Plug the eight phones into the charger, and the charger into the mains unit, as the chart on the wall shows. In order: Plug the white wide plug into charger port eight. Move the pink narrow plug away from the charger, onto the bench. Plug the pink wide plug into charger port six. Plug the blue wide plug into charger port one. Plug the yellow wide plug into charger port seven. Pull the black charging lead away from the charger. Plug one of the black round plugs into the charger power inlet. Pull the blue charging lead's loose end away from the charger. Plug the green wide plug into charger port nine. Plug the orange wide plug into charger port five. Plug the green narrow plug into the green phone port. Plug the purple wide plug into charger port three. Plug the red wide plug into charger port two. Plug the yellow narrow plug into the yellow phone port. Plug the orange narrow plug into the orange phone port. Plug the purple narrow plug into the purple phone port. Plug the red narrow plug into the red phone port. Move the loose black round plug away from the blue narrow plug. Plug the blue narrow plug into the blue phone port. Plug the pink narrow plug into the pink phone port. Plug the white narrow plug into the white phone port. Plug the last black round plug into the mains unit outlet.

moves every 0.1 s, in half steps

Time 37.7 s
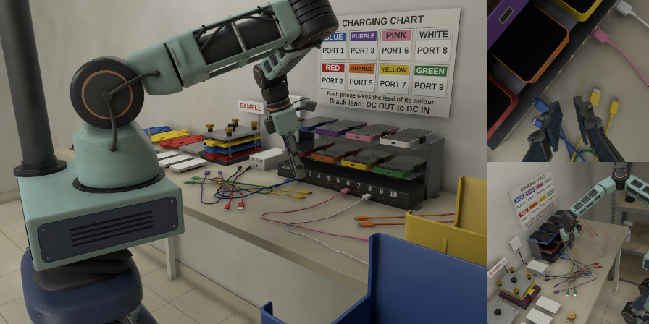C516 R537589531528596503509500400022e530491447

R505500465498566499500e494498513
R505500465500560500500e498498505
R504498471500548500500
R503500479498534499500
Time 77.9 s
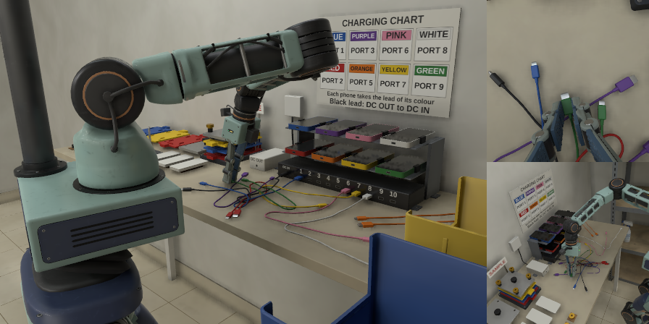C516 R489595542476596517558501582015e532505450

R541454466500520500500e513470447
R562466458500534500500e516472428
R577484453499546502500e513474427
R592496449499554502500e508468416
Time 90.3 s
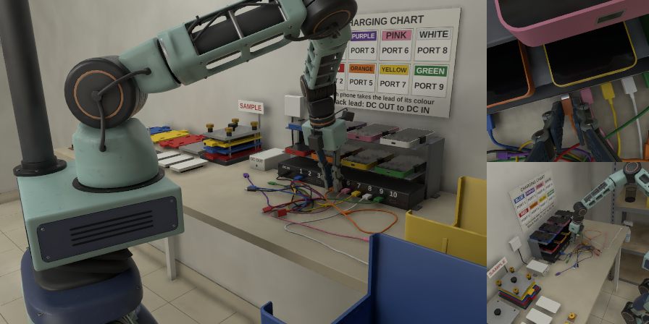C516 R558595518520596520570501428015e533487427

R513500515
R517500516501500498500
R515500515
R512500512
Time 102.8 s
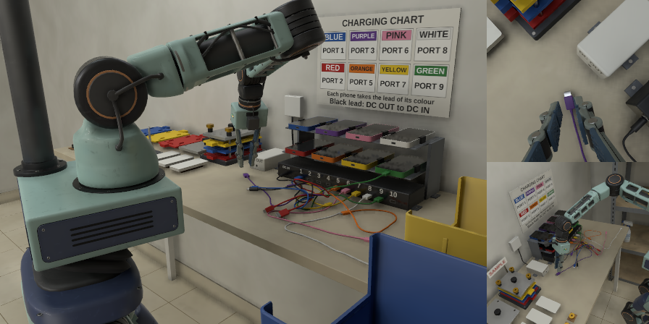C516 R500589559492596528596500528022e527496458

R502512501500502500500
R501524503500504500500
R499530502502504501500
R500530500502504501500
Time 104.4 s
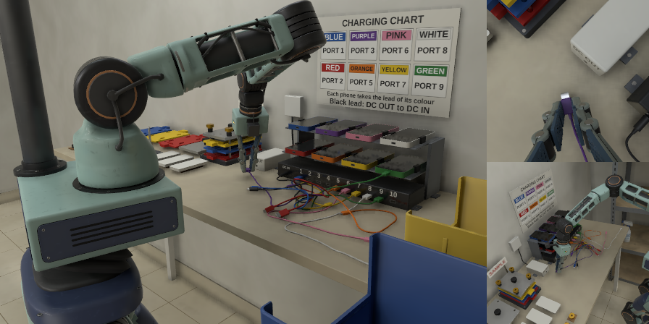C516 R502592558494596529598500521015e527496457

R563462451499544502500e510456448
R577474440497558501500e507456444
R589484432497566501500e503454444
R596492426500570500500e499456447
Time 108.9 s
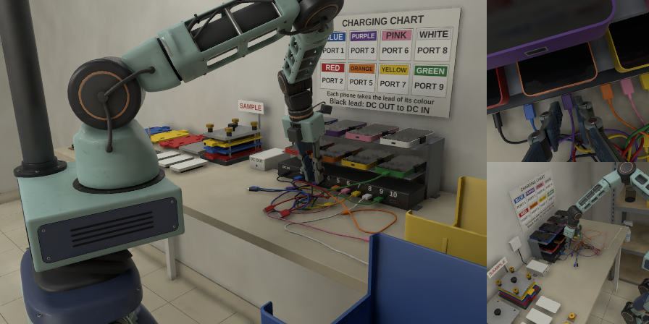C516 R546592530521596520570500429022e530484438

R467458470499488502500
R465454465499470502500e497470442
R475448467499444502500e506488426
R484442467497428503500e509502421
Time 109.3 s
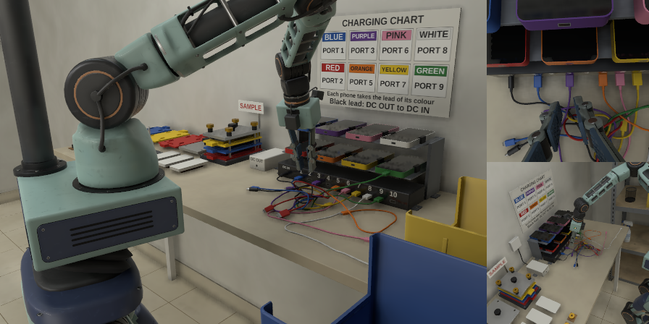C516 R540581522513596525589500454022e529478427

R485436465495422502500e509512425
R483434464496422500500e507518433
R483434464497422501500e507520444
R485436465497422501500e506520457
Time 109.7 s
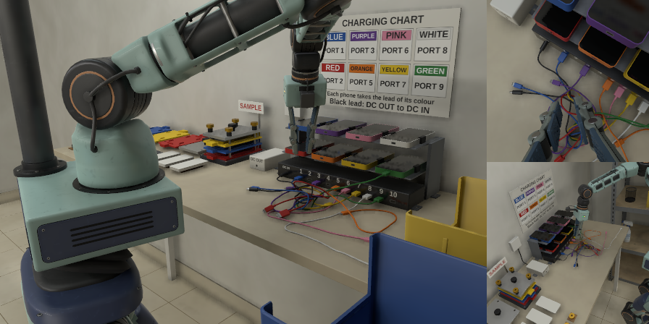C516 R536566514498596526599499511022e530480411

R483438464496422500500e507522470
R483450464496422500500e508524482
R483466464496422500500e510524493
R484482462496422500500e511526496
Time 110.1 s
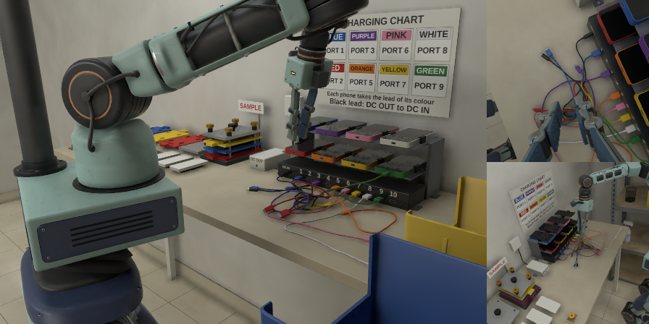C516 R533556506485597519576499565022e532485406

R483500460496424498500e511530496
R483512460497424497500e510530498
R486516463497424497500e510530502
R486524463496424498500e511532505
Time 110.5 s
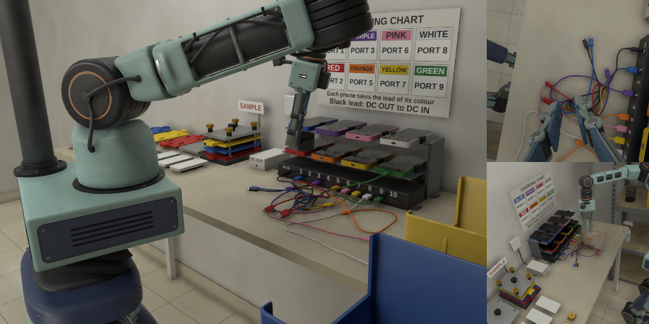C516 R529558498480598507527499596022e534491405

R483534455496424498500
R483554455499426497500
R486578461502432496500e510550491
R491596470501440498500e511558494
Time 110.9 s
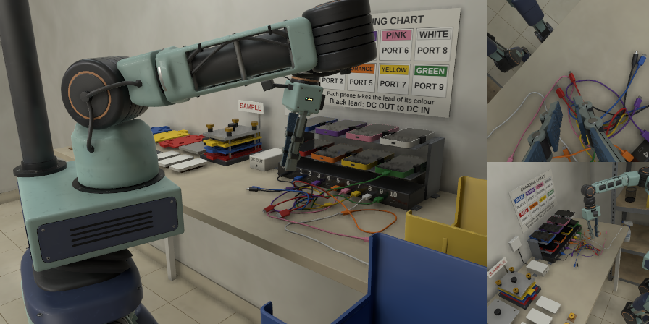C516 R526572488481598496473499596022e536500404

R493596477499452497500e509550500
R493582482499462497500e506540501
R495556487501474498500e503530497
R497530492501486498500e501512498
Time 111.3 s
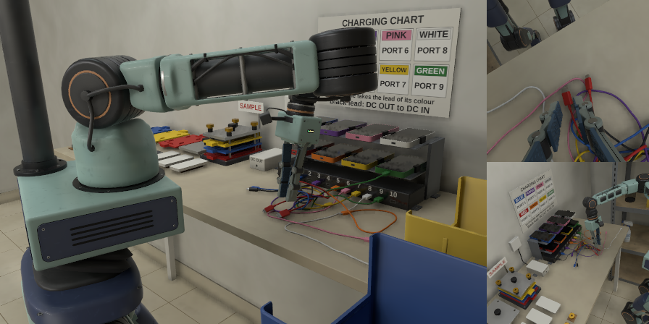C516 R525588485484598491450499586022e537509403

R499512497e500502500
R500502500
hold
hold
R501502498505500504500
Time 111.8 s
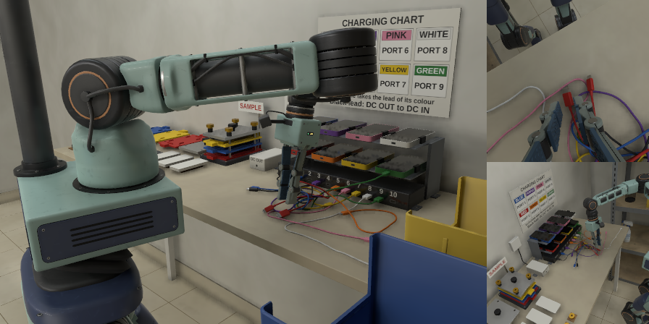C516 R525589485484598491449500586022e537509403

R500504496510498507500
R501508492516498509500
R501510492522498514500
R502512490525498518500e484552436
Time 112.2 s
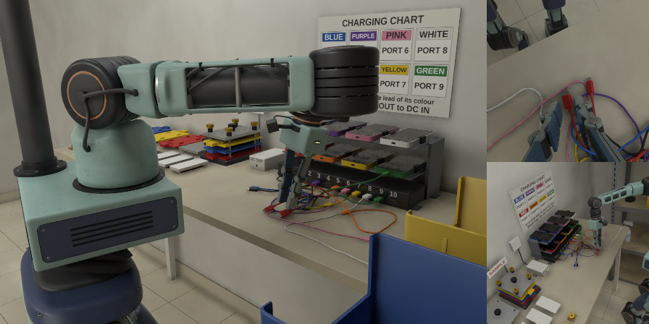C516 R525591483475597505448483584022e536515394

R502514490523498517500
R501516494517498512500
R498518499510498507500
R497522503
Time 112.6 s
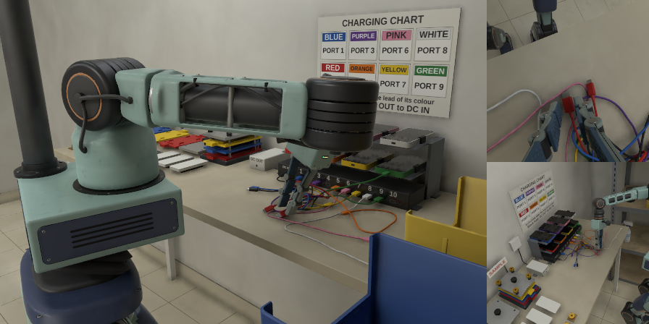C516 R525594482467593515449469580022e533524385

R496522505502500501478
R498514504
hold
R500500500
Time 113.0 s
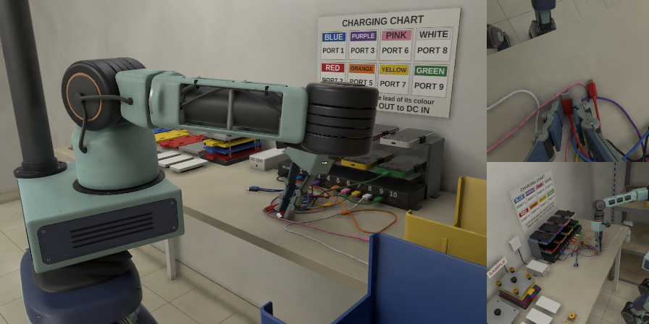C516 R524597483467593516449469580016e533525385

hold
hold
hold
hold
R497484501e500496500
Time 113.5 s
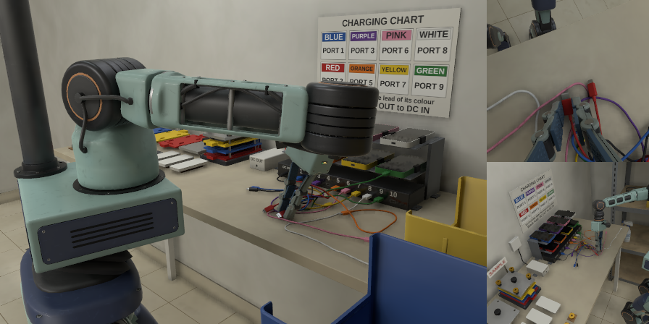C516 R524596483467593515449469580015e533525385

R496470505500504500500e500492500
R489466510497522501500e499482493
R481468518493542501500e500474496
R477466533493560501500e502464501
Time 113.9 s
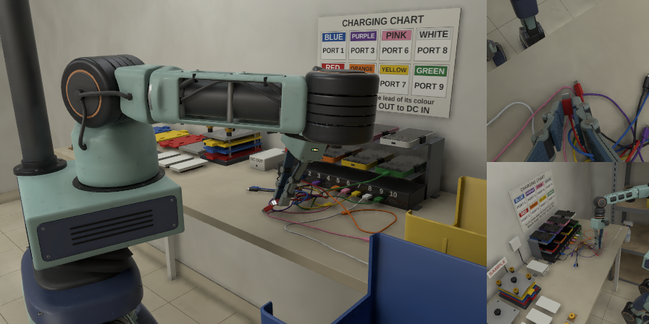C516 R521589486471594519469472591015e533522385

R475466546493568501500e506460516
R481474548492572503500e507462518
R491482546494572504500e507464525
R495486550495574507500e508468532
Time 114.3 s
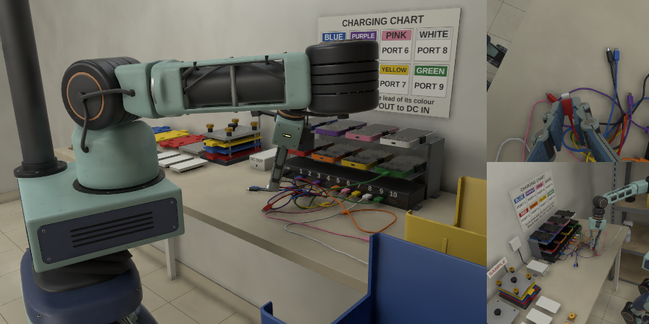C516 R518584495481595526514477596015e534513389

R500486555495574507500e510466546
R500490550493574506500e510466546
R501490546495572507500e507468553
R510492552498564505500e507474553
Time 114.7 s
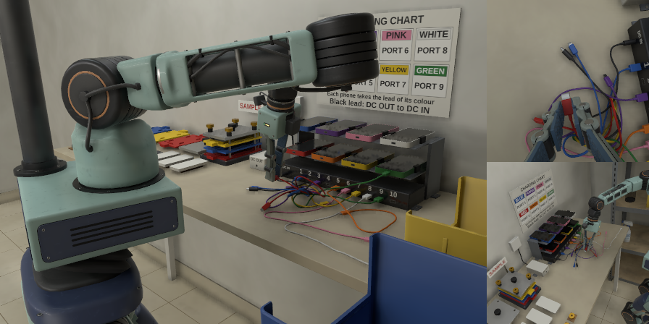C516 R518582506492596528565483574015e536505400

R522496560498560505500e508482562
R527500553499564506500e505490559
R527504543501568507500e501488546
R529504539503574508500e500488544
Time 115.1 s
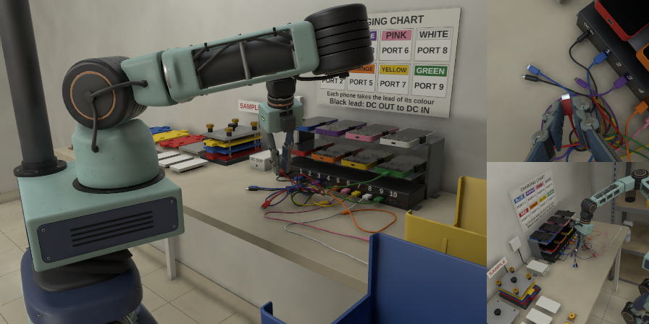C516 R524582519503596528595489528015e537502412

R532504542501574507500e501492548
R532510541501572507500e500498550
R533516539503572508500e498502554
R536524533506574507500e498506549
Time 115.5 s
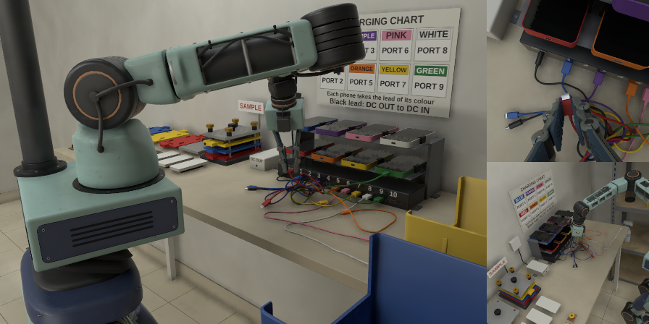C516 R531585528512596525596495473015e537501424

R535530529506572507500e499512543
R534524526507566505500e497514540
R531518524505556502500e497514536
R520520515504538502500
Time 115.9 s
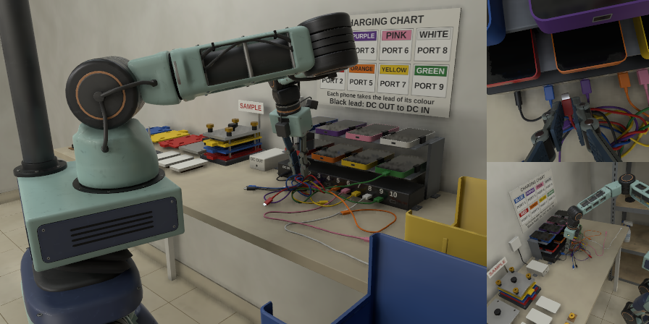C516 R538590533519596521574500433015e537504433

R510522507503520499500
R502524501
R498522499
R498514499
